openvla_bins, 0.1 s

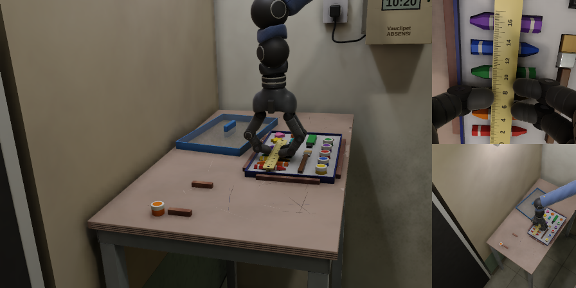R 156 26 1172, 7 94 32, 95 4 -31, 19, tips 0 -23 159, 15 19 160, -15 19 160. Base. Camera 437, -5 -94 -32

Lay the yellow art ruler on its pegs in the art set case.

128 129 128 128 128 128 26 128 126 130 128 130 129 128 131 130 128 128 128
